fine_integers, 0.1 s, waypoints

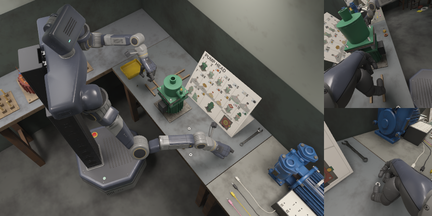R 661 -416 21, 33 30 -90, 67 -74 0, 13, tips 17 27 107, 17 66 108, 7 44 75, -10 40 66, -21 39 59. L 372 92 140, -25 -18 -95, -51 86 -3, 17, tips 17 -24 106, 17 -67 108, 6 -44 74, -10 -40 66, -21 -39 60. Base. Camera 186 -902 1466, 14 50 -86, 95 -31 -3
66086,-41623,2126,-27146,-10515,-6363,1309,1699,2695,10687,1737,6635,10772,663,4373,7465,-966,4048,6580,-2139,3901,5924,37186,9161,13958,7494,-27443,1541,1707,1668,-2355,10634,1717,-6745,10770,599,-4378,7421,-978,-3987,6575,-2144,-3881,5967,0,0,0

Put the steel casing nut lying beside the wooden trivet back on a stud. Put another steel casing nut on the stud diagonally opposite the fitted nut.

66099,-41670,2042,-27164,-10552,-6331,1299,1690,2657,10686,1733,6620,10772,663,4378,7479,-968,4053,6572,-2137,3910,5900,35941,10226,10809,7334,-27630,1419,1413,1754,-2642,10618,1700,-6696,10765,583,-4371,7447,-983,-3985,6582,-2113,-3858,6003,5,-3,-8
